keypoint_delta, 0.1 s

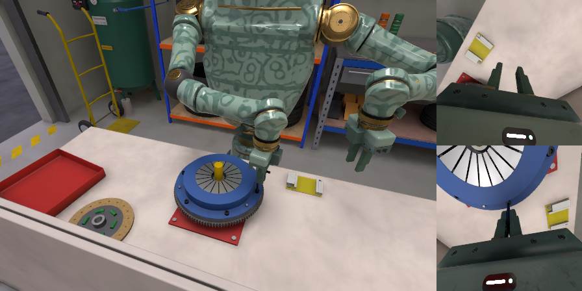R 121 510 514, 0 100 0, 48 0 88, 6. L 363 433 493, 1 100 0, 17 0 -99, 30. Base. Camera 642, -1 60 80, 100 1 0

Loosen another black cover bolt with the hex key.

R500500501503501504495501495 L500500500 B500500500
